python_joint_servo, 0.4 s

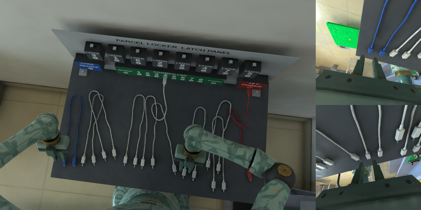R joints 68 35 -95 105 126 -102 -74, 288 -128 56, -53 4 -85, -9 -100 1, 25. L joints 55 72 -80 106 125 -110 -106, 266 381 58, -53 -4 -85, 8 -100 0, 25. Torso joints 361. Base. Camera 293 -19 1203, 20 3 -98, 13 -99 0
right.servo_j([1.192, 0.606, -1.656, 1.826, 2.191, -1.783, -1.293])
right.gripper.move(0.025)
left.servo_j([0.960, 1.250, -1.400, 1.858, 2.184, -1.925, -1.845])
left.gripper.move(0.025)
torso.move(0.361)
base.move(0.000, 0.000, 0.000)

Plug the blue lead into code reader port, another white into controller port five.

right.servo_j([1.143, 0.611, -1.656, 1.830, 2.108, -1.747, -1.307])
left.servo_j([0.916, 1.224, -1.403, 1.830, 2.127, -1.872, -1.875])
